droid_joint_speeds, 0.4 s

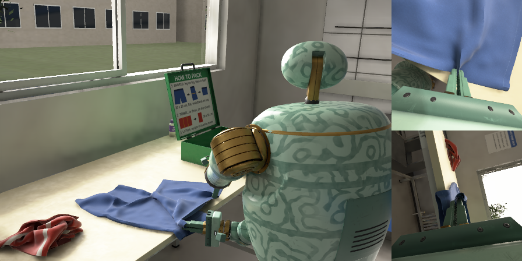R joints 10 -4 -57 79 50 12 -144, 384 200 21, 65 76 0, 1 0 100, 3. L joints 58 -18 -45 45 48 -114 128, 557 -30 16, 18 17 -97, 73 -68 1, 4. Torso joints 332. Base. Camera -643 761 684, 84 -48 -27, -49 -87 3

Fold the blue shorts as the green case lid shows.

[0.01, 0.00, -0.01, -0.01, 0.00, 0.02, 0.01, 1.00, 0.20, 0.15, -0.57, 0.00, 0.57, 0.11, 0.20, 1.00, 0.003, 0.000, 0.000, 0.000]
